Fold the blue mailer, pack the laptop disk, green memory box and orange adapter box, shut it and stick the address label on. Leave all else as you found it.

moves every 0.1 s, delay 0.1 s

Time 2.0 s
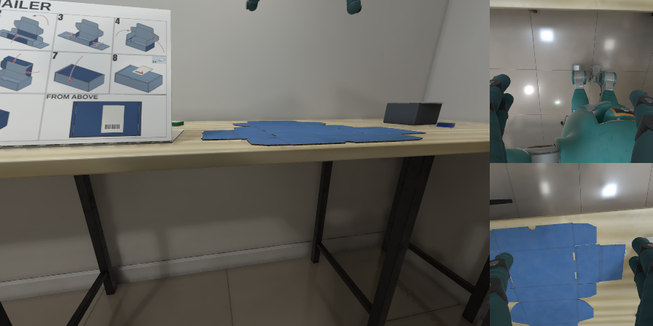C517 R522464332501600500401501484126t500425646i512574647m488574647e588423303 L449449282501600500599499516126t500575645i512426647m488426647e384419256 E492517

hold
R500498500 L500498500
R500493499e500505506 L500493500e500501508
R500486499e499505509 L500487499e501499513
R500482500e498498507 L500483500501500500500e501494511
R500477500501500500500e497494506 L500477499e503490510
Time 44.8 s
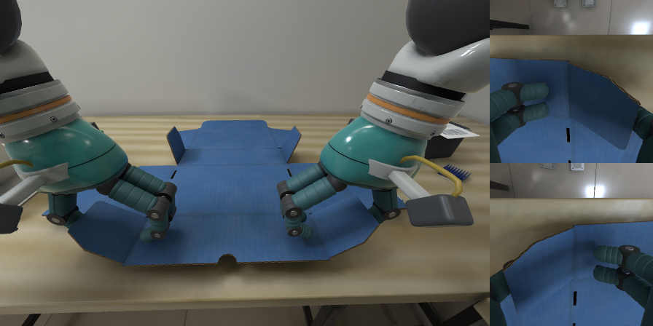C535 R524551290481598499403481487044t500469629i512529630m488529630e607482275 L467552288519598501402519508045t500532629i512470630m488470630e388465272 E500534

R487496495504483503500 L513496496504517497500
R487498495504483503500t500501500e495498505 L513498496504518497500
R488500495504483504500e496499504 L512500496504518497500
R489502495504483504500 L511502496504517496500
R490503495505482504500t500504499 L511502496505517496500t500496499
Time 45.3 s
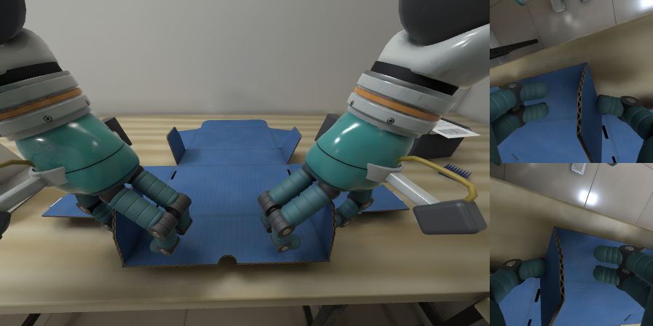C535 R518550287475597499413477456047t500466630i512529630m488529630e605481277 L473551286525597501411523540047t500534630i512470630m488470630e390466274 E500534

R490504495505482504500 L510504496505518496500e504501503
R493506496505483503500 L508506496505517497500
R494507497505483503500t500503499 L506507496505517497500t500498500
R495507496505483503500t500502499 L505508496505517497500
R494508496506484504500 L505508497506516497500
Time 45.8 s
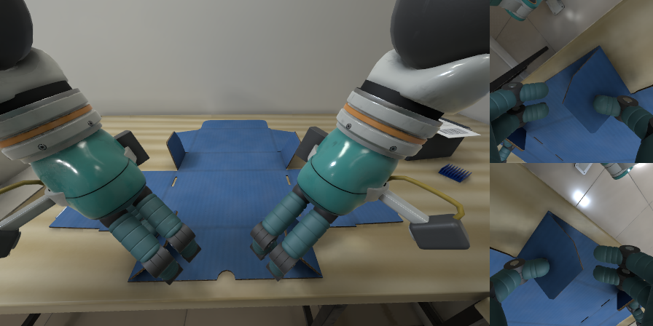C535 R514553285470595499432478430043t500470629i512529630m488529630e604483277 L477553284530595501429522566043t500530629i512470630m488470630e391467275 E500534

R494509497505487503500 L506509498505514497500
R495509498503490502500 L506509498503510498500
R498502500501497501500 L502502500501502499500t500501500
R501494501499505499500t500499500 L498493501498495501500
R505485502496511498500t500499501 L494485502496489502500t500502500
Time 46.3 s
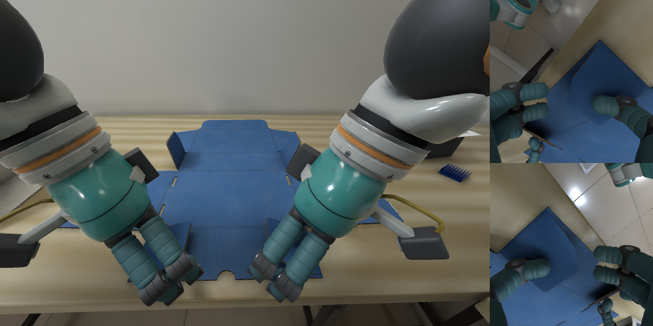C535 R512555284467594499444480420042t500471629i512529630m488529630e604485277 L479555284533594501440520577043t500530629i512470630m488470630e392469275 E500534

R509479504495515497500 L491480503495485503500
R512478506494517496500t500499501 L488479504495483503500
R515481507494517497500 L486480506495483503500
R518483509495516497500 L481483509494484503500
R522485511495516496500 L478485511495484503500
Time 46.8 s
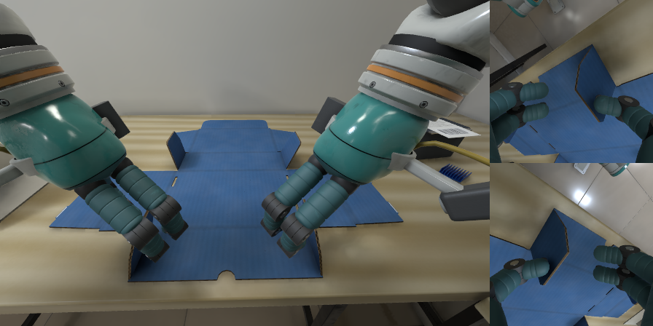C535 R518545287471596499423477440043t500469630i512529630m488529630e607479276 L473545286528596501420523556044t500531629i512470630m488470630e388462272 E500534

R525487513495517496500 L475487512495483503500
R526489515496517497500 L474489513495483503500
R529494519496516497500 L470493518496484503500e490488487
R532499523496515497500 L467499522496485503500
R536506528497513497500 L464506526497487503500
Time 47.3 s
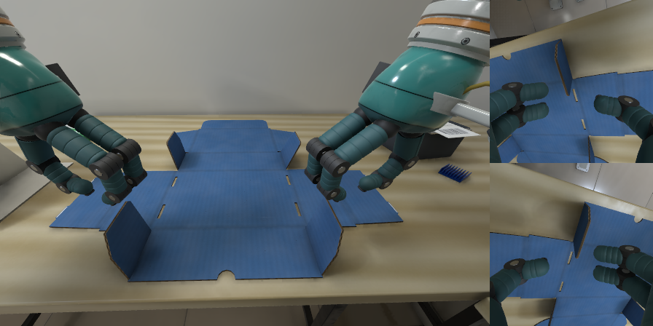C535 R533540296477597500407478469043t500469630i512529630m488529630e615472271 L457540294523597501406522526044t500531629i512470630m488470630e381455265 E500534

R538512531498512497500e510496490 L462511529498488503500
R538514531498511498500 L461513530498489502500
R536513530498510498500 L463513528498490502500
R529513525498509498500 L470513523498491502500
R522513519499507498500 L477513518499493502500
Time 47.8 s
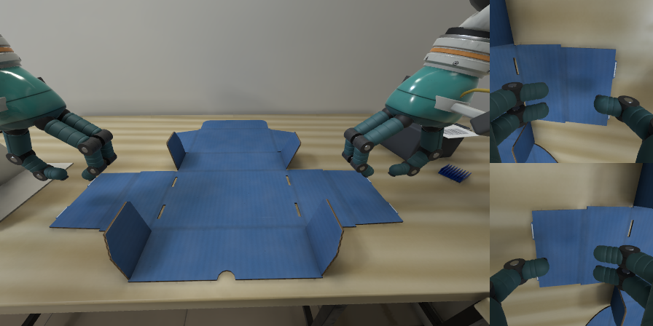C535 R553546312481598499402481491043t500469630i512529630m488529630e620471266 L437546309519598500402519504044t500531629i512470630m488470630e378457260 E500534

R515519513500505499500 L484519512500496501500
R509525507500503499500 L491525507500498501500
R504526503 L496526503
R501522501 L499522502500499500500e504508506
R500513500 L500513500
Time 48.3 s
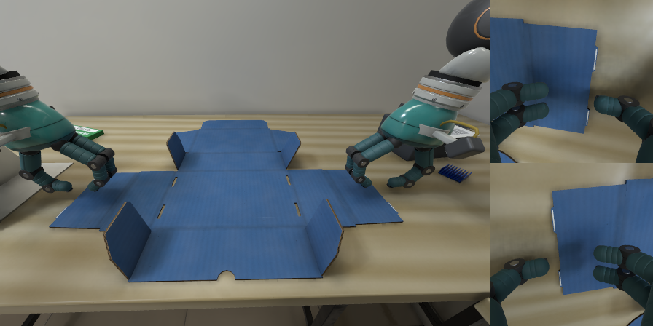C535 R559558317483598499402483498043t500469630i512529630m488529630e618477266 L430559314517598500402517498044t500531629i512470630m488470630e379464263 E500534

hold
hold
hold
hold
R499501498 L499501499
R498501496 L498501499
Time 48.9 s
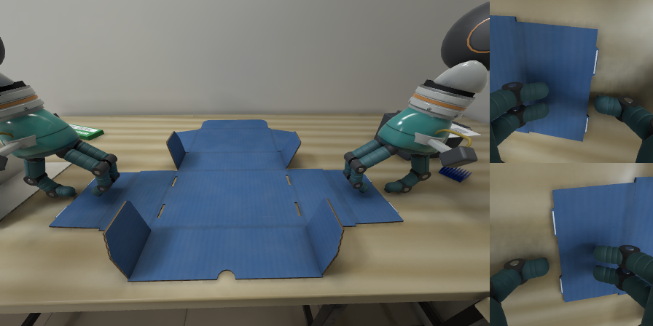C535 R559559317483599499402483498043t500469630i512529630m488529630e618478266 L430559314517598500402517497044t500531629i512470630m488470630e379464263 E500534

R499502497 L499501499500501500500
L500501500
R500502500 L500502500
R499502500 L500502500
R497502500 L503502500
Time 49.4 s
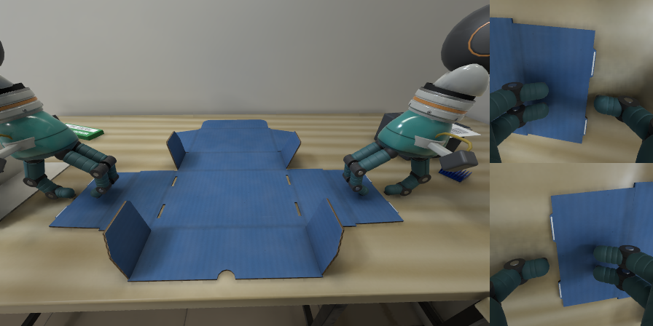C535 R558560316483599500401483498043t500469629i512529630m488529630e618478266 L430560313517598500402517498044t500531629i512470630m488470630e379464263 E500534

R495502500 L505501500
R494502500 L506501500
R494501500 L505501500
R494501500t500499501 L505501500t500500501
R494501500 L506500500
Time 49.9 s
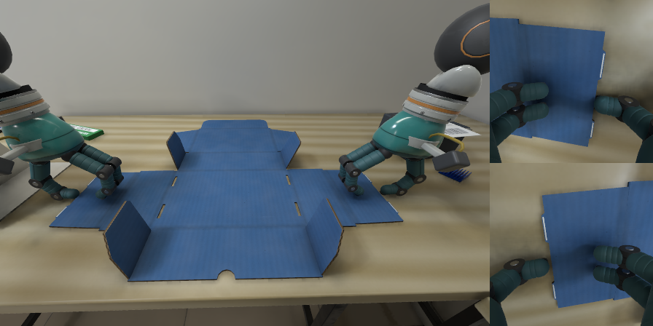C535 R556560316483599500401483498043t500469629i512529630m488529630e617479267 L432561313517599500401517498044t500531629i512470630m488470630e380465264 E500534

R493501499 L507500500
R493501499500500501500 L507501500
R494501500 L506501500
Rt500504500 Lt500495500
Rt500505500 Lt500494500
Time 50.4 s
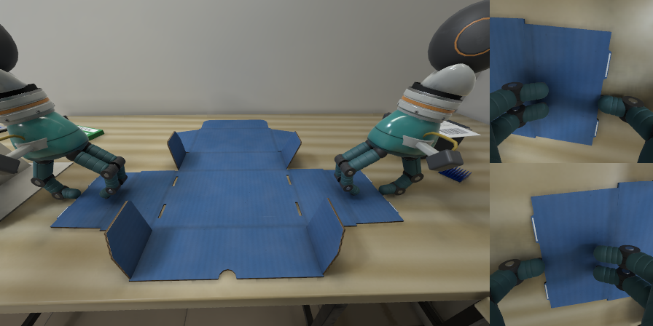C535 R554560316484599500401484498048t500465630i512529630m488529630e616479268 L434560313516599500401516498048t500535630i512470630m488470630e381465265 E500534

Rt500506500 Lt500493500
R496501499t500507500 L505500500t500492499
R495494499t500508499 L505494500t500491499
R494487500t500509499 L506487500
R493481501t500510498 L507480501t500490498
R490480499t500511497 L510479501t500489497
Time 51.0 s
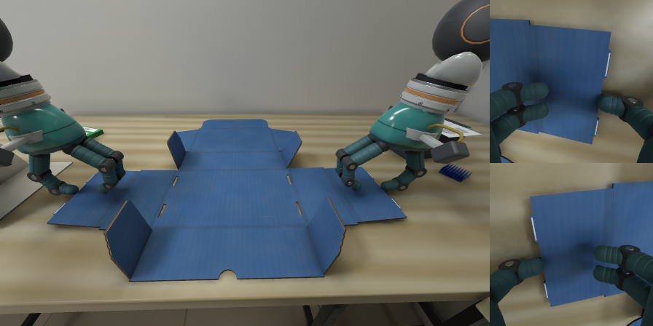C535 R554556316484599500401484498048t500464631i512529630m488529630e617478268 L434556313516599500401516498048t500535631i512470630m488470630e380463264 E500534

R487481499t500512497 L513481500t500489497
R484483499t500512496 L515483500t500489496
R484486500t500508497 L515486500t500490496
R490488500t500497500 L510488500t500501500
R501493499t500494501 L499492500t500506501
